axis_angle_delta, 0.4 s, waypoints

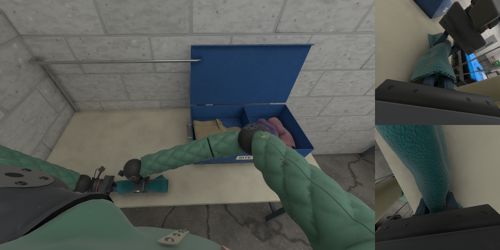R 336 351 16, 0 0 -100, 92 38 0, 32. L 297 424 35, 36 -88 -32, -74 -48 48, 14. Base. Head 20 49. Camera 133 38 861, 61 22 -76, 34 -94 0

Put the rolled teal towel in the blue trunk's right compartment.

right position: 0.0 0.0 -0.1; gripper: 2.8
left position: 0.0 0.0 0.0; rotation: 0.56 -0.82 -0.12 0.3; gripper: 0.9
